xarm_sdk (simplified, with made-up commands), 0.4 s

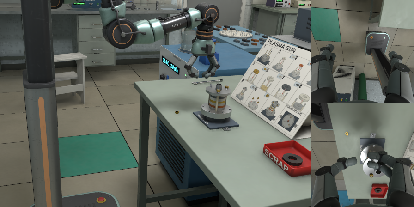R 454 -251 154, 1 0 -100, 100 5 1, 21, tips 0 -20 129, 12 18 131, -12 18 131. L 276 291 225, 0 0 -100, 0 -100 0, 126, tips 0 75 145, 12 -74 147, -12 -74 147. Base. Camera -148 -1393 554, 32 87 -37, 94 -33 4
right.set_servo_cartesian([454.0, -250.6, 153.5, 179.7, -0.1, 92.7])
right.set_gripper_position(143)
right.move_thumb(0.0, -19.9, 129.4)
right.move_index(11.5, 18.5, 131.0)
right.move_middle(-11.5, 18.4, 130.7)
left.set_servo_cartesian([276.0, 290.8, 224.6, 179.9, 0.3, -0.1])
left.set_gripper_position(850)
left.move_thumb(0.0, 75.1, 145.5)
left.move_index(11.5, -74.1, 146.5)
left.move_middle(-11.5, -74.1, 146.5)
base.move(0.0, 0.0, 0.0)

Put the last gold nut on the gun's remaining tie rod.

right.set_servo_cartesian([418.5, -227.9, 151.5, 180.1, -0.1, 140.5])
right.set_gripper_position(144)
right.move_thumb(0.0, -20.6, 130.3)
right.move_index(11.5, 19.2, 130.9)
right.move_middle(-11.5, 18.2, 130.6)
left.set_servo_cartesian([275.9, 290.6, 224.7, 180.0, 0.3, -0.1])
base.move(0.0, 0.1, 0.0)
